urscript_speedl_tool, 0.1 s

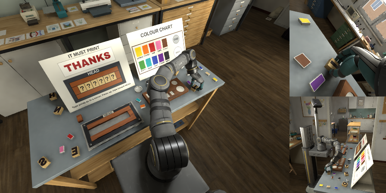R 324 642 553, 0 100 0, 69 0 -73, 28, tips 12 17 105, 18 58 105, 4 57 105. Base. Camera 665, 0 80 60, 100 0 0

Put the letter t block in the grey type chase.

speedl(in_tool([0.000, -0.001, -0.060, 0.00, 0.00, 0.00]), a=5)
rq_move(218)
set_thumb([0.000, 0.000, 0.000])
set_index([0.000, 0.000, 0.000])
set_middle([0.000, 0.000, 0.000])
set_base([0.000, 0.000, 0.00])
